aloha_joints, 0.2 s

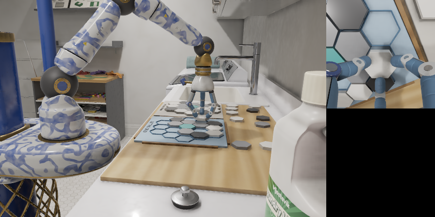R joints -38 33 -14 91 9 56 -8, 501 239 58, 0 0 -100, 87 50 0, 36, tips 0 -25 146, 23 13 146, -24 13 146. Torso joints 585. Base. Camera 526 -784 328, -16 96 -24, 99 17 0
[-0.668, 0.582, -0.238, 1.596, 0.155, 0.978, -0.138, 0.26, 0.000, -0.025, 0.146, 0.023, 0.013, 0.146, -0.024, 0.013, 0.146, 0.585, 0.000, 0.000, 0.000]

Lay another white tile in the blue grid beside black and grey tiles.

[-0.663, 0.584, -0.235, 1.601, 0.164, 0.969, -0.137, 0.15, 0.000, -0.012, 0.141, 0.005, 0.003, 0.137, -0.006, 0.003, 0.138, 0.585, 0.000, 0.000, 0.001]
